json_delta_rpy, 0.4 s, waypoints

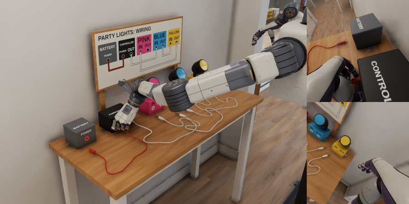R 376 -442 1110, 0 0 -100, 100 0 0, 96, tips 15 -12 123, 21 106 124, 4 106 125, -13 107 122, -28 104 102. L 668 386 824, 36 -11 -93, 13 -98 17, 6, tips 15 -32 105, 18 -61 107, 6 -45 62, -10 -43 56, -22 -42 51. Base. Camera -232 1178 1519, 60 -68 -43, -75 -66 1

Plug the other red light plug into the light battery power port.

{"right": {"position": {"x": 0.3, "y": 0.1, "z": 0.0}}, "left": {"position": {"x": -7.0, "y": 4.8, "z": 17.2}, "grip": 0.19, "thumb": {"thumb_x": 2.0, "thumb_y": 8.6, "thumb_z": 0.8}, "index": {"index_x": -1.2, "index_y": -8.6, "index_z": 0.1}, "middle": {"middle_x": 0.0, "middle_y": 2.1, "middle_z": 10.5}, "ring": {"ring_x": 0.1, "ring_y": 4.0, "ring_z": 7.3}, "little": {"little_x": 0.7, "little_y": 2.3, "little_z": 6.0}}, "base": {"forward": 0.1, "left": 0.1, "turn_left": 0.0}}
